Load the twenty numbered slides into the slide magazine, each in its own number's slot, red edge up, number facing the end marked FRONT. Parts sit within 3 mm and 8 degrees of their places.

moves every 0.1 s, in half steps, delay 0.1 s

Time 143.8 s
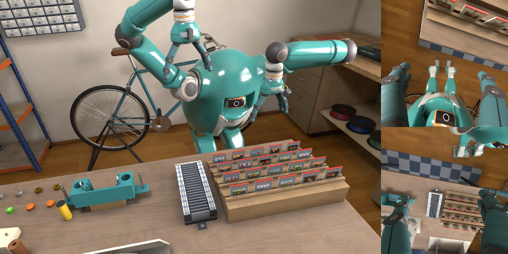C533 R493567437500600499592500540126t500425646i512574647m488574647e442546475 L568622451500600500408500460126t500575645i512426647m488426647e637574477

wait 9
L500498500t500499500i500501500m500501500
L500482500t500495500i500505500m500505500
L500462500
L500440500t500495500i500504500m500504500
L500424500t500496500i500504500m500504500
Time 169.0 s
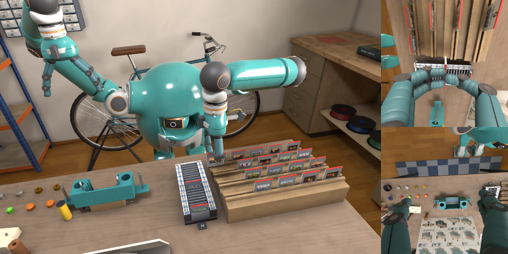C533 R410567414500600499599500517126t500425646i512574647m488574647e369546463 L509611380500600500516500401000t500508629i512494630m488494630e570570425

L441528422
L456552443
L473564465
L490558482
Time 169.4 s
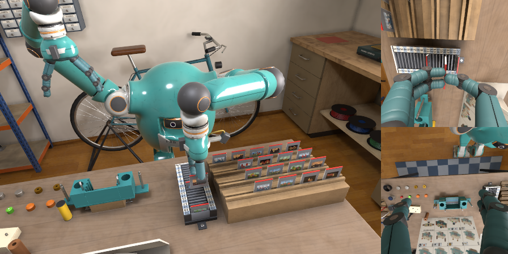C533 R410567414500600499599500517126t500425646i512574647m488574647e369546463 L498619366501600501516501401000t500508629i512494630m488494630e552574416

L498540494
L500522500
L501512502
L500506500
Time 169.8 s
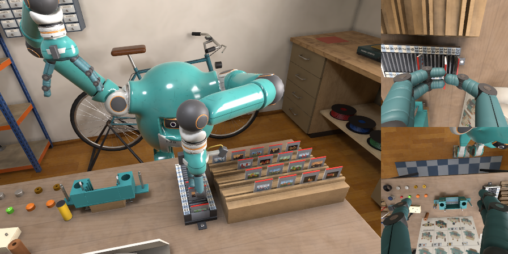C533 R410567414500600499599500517126t500425646i512574647m488574647e369546463 L497626364500600500516500401000t500508629i512494630m488494630e552578414

hold
hold
hold
L498506501e501498502
L498512501e500498500
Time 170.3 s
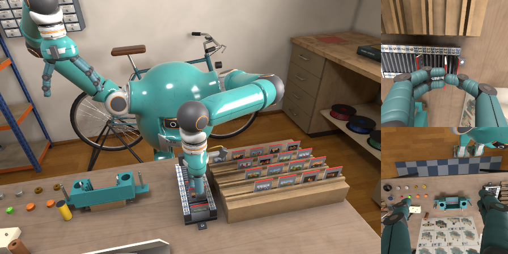C533 R410567414500600499599500517126t500425646i512574647m488574647e369546463 L497627364500600500516500401000t500508629i512494630m488494630e552578414

L498514501
L500514500
L502516499
L502518499
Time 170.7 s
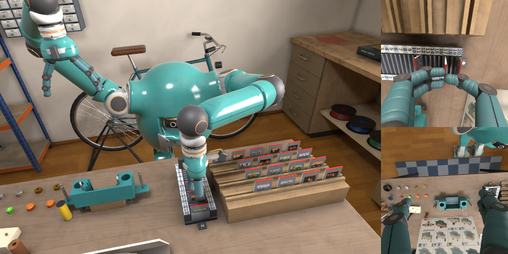C533 R410567414500600499599500517126t500425646i512574647m488574647e369546463 L497630364500600500516500401000t500508629i512494630m488494630e552579414

L500518500
L500514500
hold
hold
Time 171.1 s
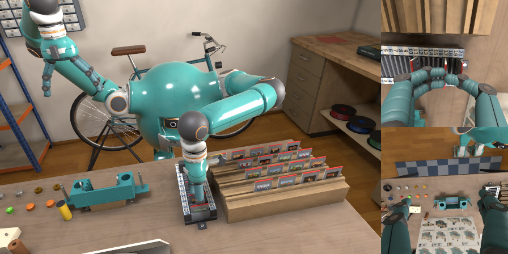C533 R410567414500600499599500517126t500425646i512574647m488574647e369546463 L497634364500600500516500401000t500508629i512494630m488494630e553581414

L500500500
hold
Lt500492495i500507496m500507496
L500502500t500497499i500502499m500503499
Lt500501500i500499500m500499500
Lt500502500i500498500m500498500
Lt500503500i500497500m500497500
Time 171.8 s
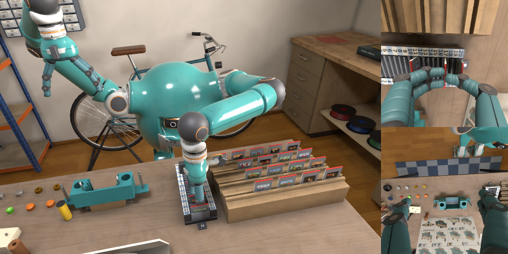C533 R410567414500600499599500517126t500425646i512574647m488574647e369546463 L497634364500600500516500401000t500510629i512492631m488493631e553581413

L500498500t500504500i500496500m500496500
L500494500t500506500i500494500m500494500
L501480502t500504500
L505466509
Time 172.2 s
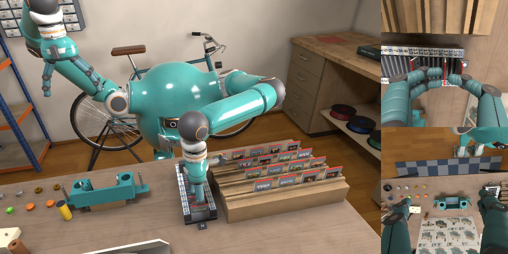C533 R410567414500600499599500517126t500425646i512574647m488574647e369546463 L497633364500600500516500401010t500515629i512487631m488488631e553581414

L515458532m500498500
L525456560
L535464581
L540478590
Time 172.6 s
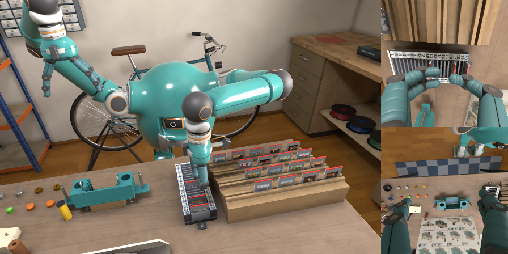C533 R410567414500600499599500517126t500425646i512574647m488574647e369546463 L501624373500600499516499401014t500516629i512485631m488485631e559576417

L541490591
L541500594
L541510594e565492545
L540520590e559496544
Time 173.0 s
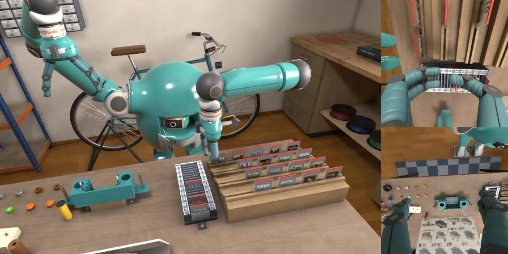C533 R410567414500600499599500517126t500425646i512574647m488574647e369546463 L510622393500600499516499401014t500516629i512485631m488485631e575573426

L534530576
L525538560
L516534534
L506524513
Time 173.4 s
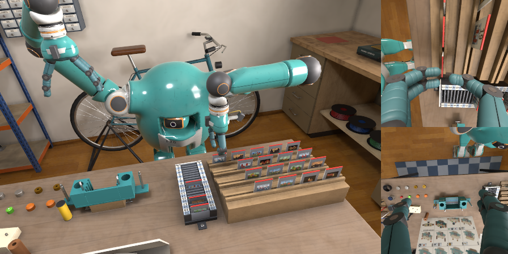C533 R410567414500600499599500517126t500425646i512574647m488574647e369546463 L516629409500600499516499401014t500516629i512485631m488485631e586573434

L501516502
L499508498
L499504498
L500502500
